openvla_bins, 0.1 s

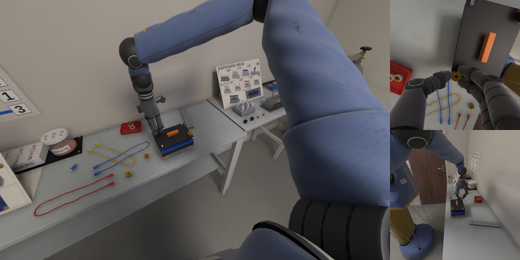R -203 -3 717, 0 75 66, 61 52 -60, 13, tips 0 -19 177, 15 16 178, -15 18 178. Base. Camera 593, 0 -75 -66

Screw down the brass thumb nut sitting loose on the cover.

129 128 128 128 156 153 0 128 128 128 128 128 128 128 128 128 128 128 128
